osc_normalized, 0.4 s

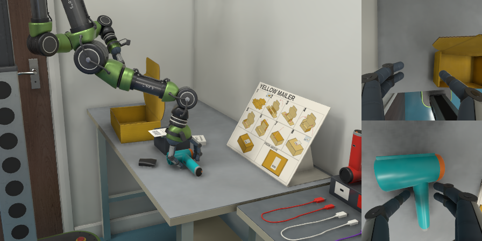R 458 -392 827, 33 -1 -94, 94 -2 33, 47, tips 0 -32 145, 12 32 147, -12 32 147. L 445 276 1035, 33 -11 -94, -15 -99 6, 70, tips 0 44 144, 12 -43 145, -12 -43 145. Base. Camera -164 -1618 1429, 41 86 -31, 90 -43 0

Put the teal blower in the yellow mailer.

[0.000, 0.005, -0.003, 0.006, -0.011, 0.001, 0.47, 0.000, 0.028, -0.002, 0.000, -0.036, 0.000, 0.000, -0.036, 0.000, 0.000, 0.000, 0.000, 0.000, 0.000, 0.000, -0.11, 0.000, 0.000, 0.000, 0.000, 0.000, 0.000, 0.000, 0.000, 0.000, 0.000, 0.000, 0.000]
